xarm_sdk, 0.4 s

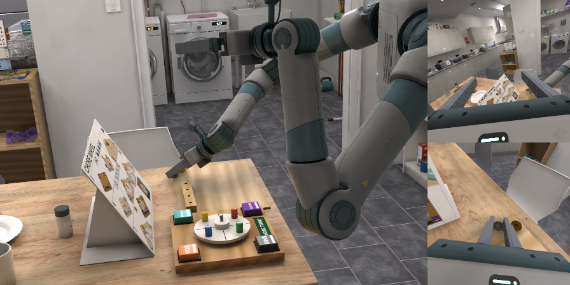R 753 -318 25, 70 -38 -61, -48 -88 0, 25. L 572 206 539, 70 -70 -14, -71 -70 -11, 128. Base. Camera 484 1402 738, 7 -94 -33, -100 -5 -6
right.set_servo_cartesian([752.7, -318.1, 24.8, 179.9, -52.7, -28.4])
right.set_gripper_position(168)
left.set_servo_cartesian([572.4, 205.9, 538.8, -143.7, -79.7, -81.5])
left.set_gripper_position(850)
base.move(0.0, 0.0, 0.0)

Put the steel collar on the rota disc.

right.set_servo_cartesian([724.3, -250.7, 61.9, 180.2, -51.9, -22.3])
right.set_gripper_position(0)
left.set_servo_cartesian([572.5, 205.4, 539.2, -143.9, -79.6, -81.3])
base.move(-0.1, 0.0, 0.0)
